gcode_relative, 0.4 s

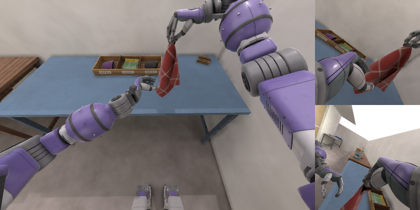R 607 -60 401, -4 48 -88, 19 86 47, 0, tips 11 42 124, 22 48 125, 4 51 127, -12 47 122. L 525 11 233, 42 -85 -32, -90 -44 0, 38, tips 15 -20 124, 21 -73 126, 4 -73 126, -13 -73 122. Base. Head 0 54. Camera 122 0 600, 59 0 -81, 0 -100 0

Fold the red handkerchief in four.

T2 G91 G1 X13.5 Y-22.9 Z-14.1 A-1.8 B-0.9 C2.0 S25.6
T2 M100 (thumb) 0.6 -4.2 -0.3
T2 M100 (index) 0.0 3.6 -0.4
T2 M100 (middle) 0.0 2.6 -0.8
T2 M100 (ring) 0.0 1.0 0.0
